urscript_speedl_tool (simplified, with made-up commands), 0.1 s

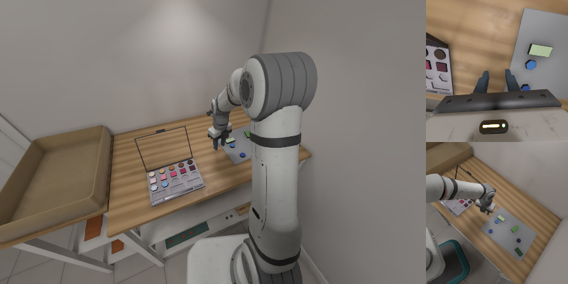R 32 538 543, -1 100 0, 77 1 64, 36. Base. Camera 1408, 0 69 73, 100 0 0

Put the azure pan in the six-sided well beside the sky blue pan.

speedl(in_tool([-0.026, 0.197, 0.020, 0.02, 0.08, -0.35]), a=5)
rq_move(171)
set_base([0.000, 0.000, 0.00])
